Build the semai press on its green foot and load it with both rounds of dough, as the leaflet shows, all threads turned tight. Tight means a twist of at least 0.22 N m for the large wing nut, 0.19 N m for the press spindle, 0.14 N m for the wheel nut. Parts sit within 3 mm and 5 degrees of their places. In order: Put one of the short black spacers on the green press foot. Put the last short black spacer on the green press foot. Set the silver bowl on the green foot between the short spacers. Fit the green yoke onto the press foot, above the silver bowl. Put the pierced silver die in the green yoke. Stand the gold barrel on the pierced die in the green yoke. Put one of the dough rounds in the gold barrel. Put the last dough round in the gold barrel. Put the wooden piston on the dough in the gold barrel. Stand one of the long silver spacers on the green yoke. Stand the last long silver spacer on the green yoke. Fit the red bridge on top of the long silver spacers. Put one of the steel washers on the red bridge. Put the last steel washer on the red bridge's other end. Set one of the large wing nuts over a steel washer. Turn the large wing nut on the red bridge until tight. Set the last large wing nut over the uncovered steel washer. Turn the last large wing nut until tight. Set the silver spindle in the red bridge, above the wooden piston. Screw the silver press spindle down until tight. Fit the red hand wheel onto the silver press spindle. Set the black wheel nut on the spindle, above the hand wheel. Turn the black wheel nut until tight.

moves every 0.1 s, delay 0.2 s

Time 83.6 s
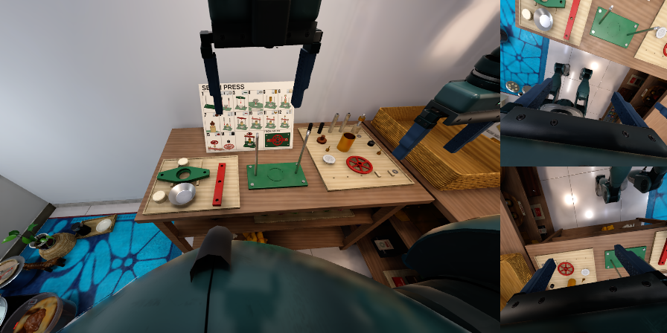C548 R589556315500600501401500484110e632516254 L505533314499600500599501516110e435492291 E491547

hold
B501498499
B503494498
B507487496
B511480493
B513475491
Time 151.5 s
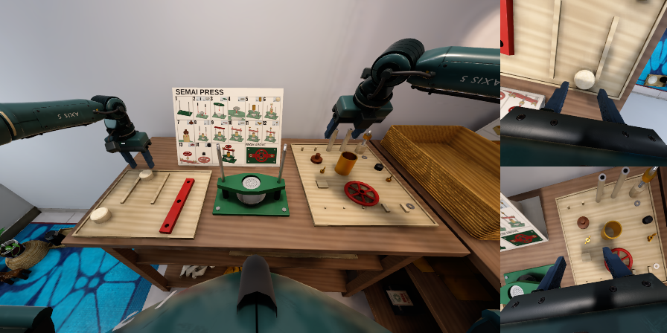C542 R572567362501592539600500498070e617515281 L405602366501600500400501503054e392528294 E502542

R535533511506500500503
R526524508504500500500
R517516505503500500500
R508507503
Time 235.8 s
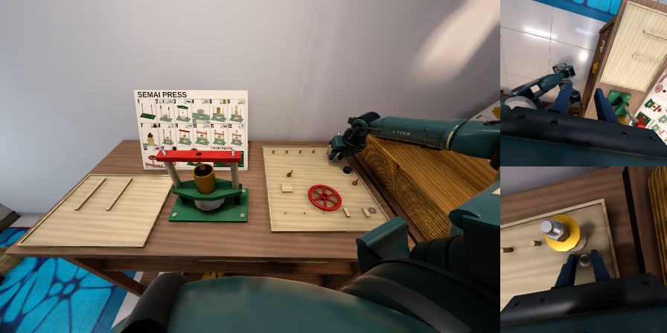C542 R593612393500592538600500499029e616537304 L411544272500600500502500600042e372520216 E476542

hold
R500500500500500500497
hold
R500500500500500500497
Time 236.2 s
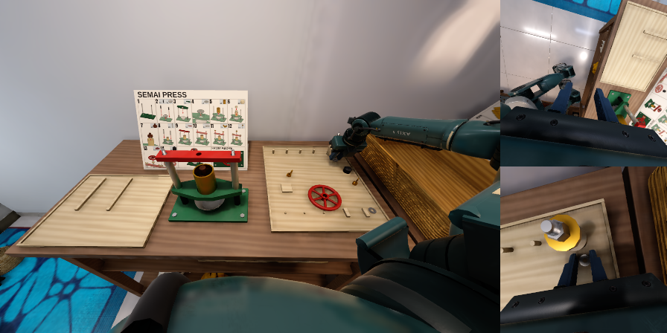C542 R593612393500592538600500499023e616537304 L411544272500600500502500600042e372520216 E476542

hold
R500500500500500500497
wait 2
R500492500500500500497
R498482500
R491474496
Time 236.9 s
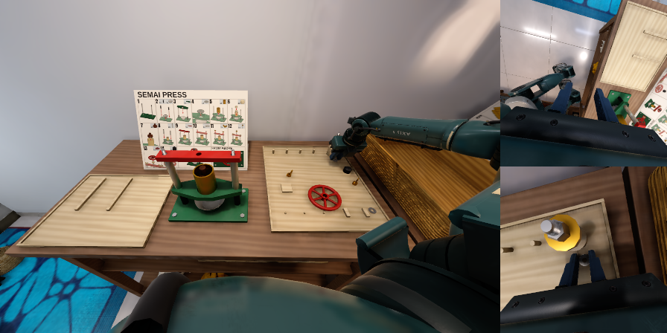C542 R593612393500593538600500499020e616537304 L411544272500600500502500600042e372520216 E476542

R481471492
R468470487
R456468482
R451468480
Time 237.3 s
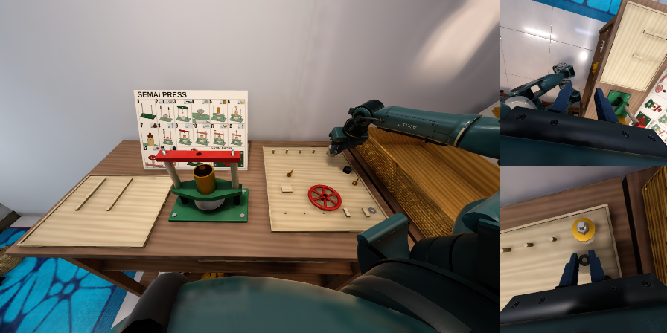C542 R587600390500592538600500499020e617537302 L411544272500600500502500600042e372520216 E476542

R451468480
R452469480
R451469479
R451468479500501500500e484483518
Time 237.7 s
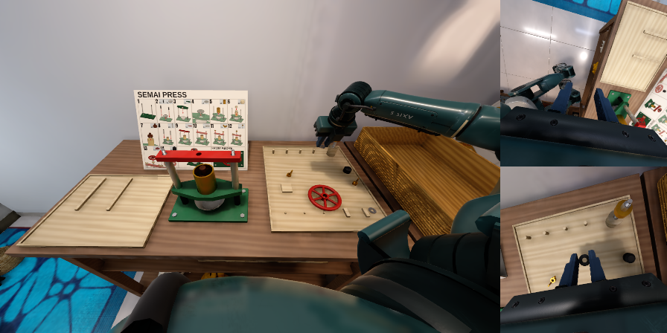C542 R567586382500592538600500499020e616535303 L411544272500600500502500600042e372520216 E476542

R451468480e481478519
R451468480e477476520
R451469480e473477521
R450472479e470475520
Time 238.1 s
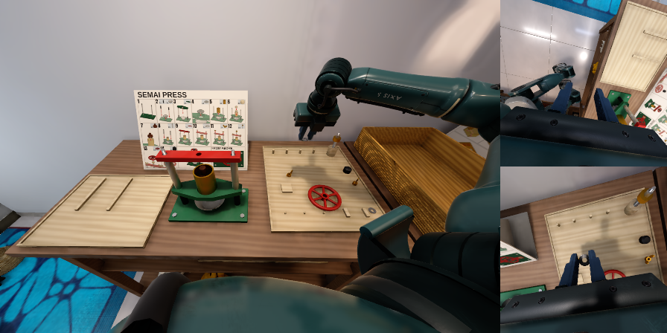C542 R545572373500592538600500499020e610528311 L411544272500600500502500600042e372520216 E476542

R448474479e465473520
R447478478e461473518
R446483477
R445488477
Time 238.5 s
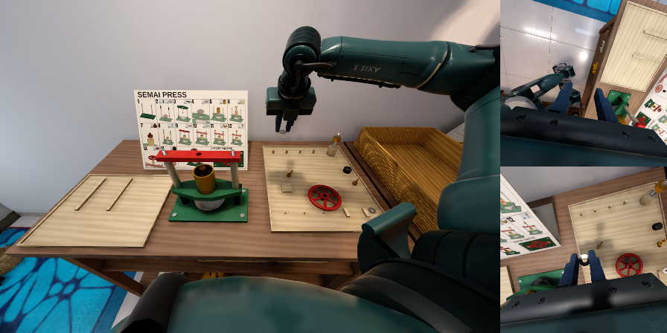C542 R523560363500593538600500499020e597517320 L411544272500600500502500600042e372520216 E476542

R444492477
R444496477
R443498476e445484506
R443498476501500500500
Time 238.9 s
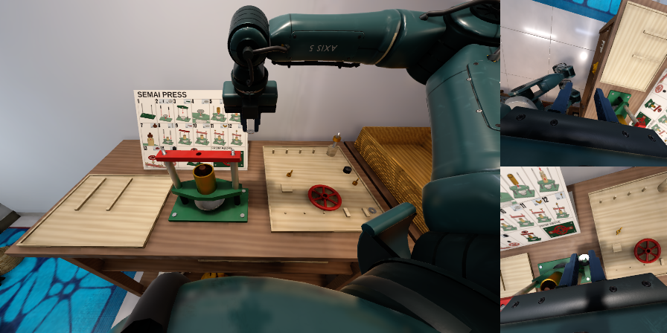C542 R499556353501593537600500499020e576507327 L411544272500600500502500600042e372520216 E476542

R443498477
R443498476
R444498477
R447498478
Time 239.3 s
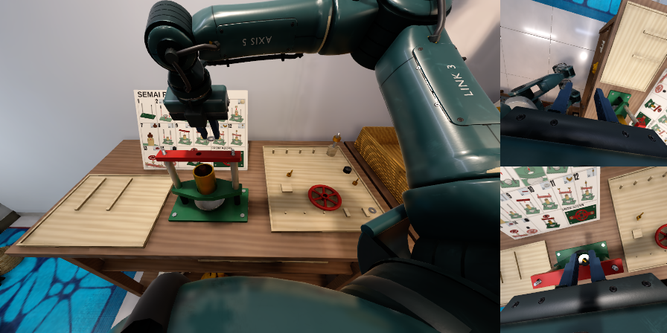C542 R474555343501593538600499498020e551502328 L411544272500600500502500600042e372520216 E476542

R454499480
R466499486
R478499491
R489500496
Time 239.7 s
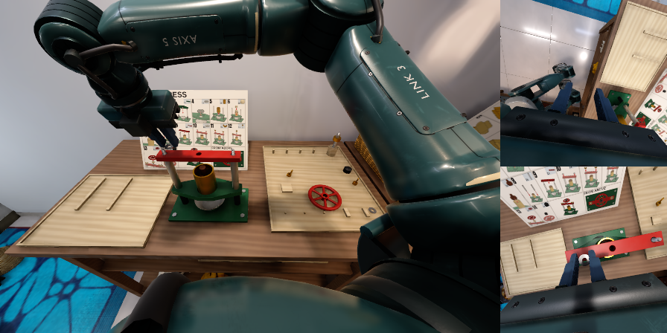C542 R453554334501593538600499499020e528501323 L411544272500600500502500600042e372520216 E476542

R496500498
R499500500
hold
hold
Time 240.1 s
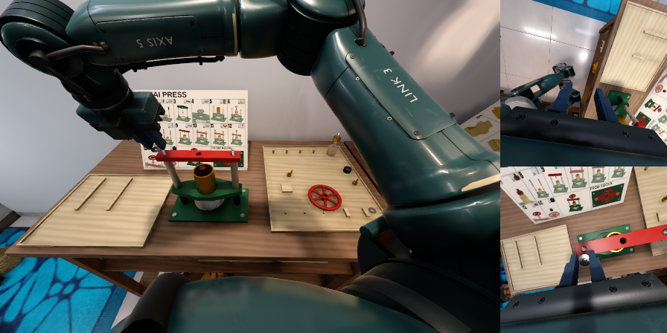C542 R448554332501593538600499499020e522502321 L411544272500600500502500600042e372520216 E476542

R500500500
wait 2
R501501507500500501500
R501503514
R502504513
R501505508
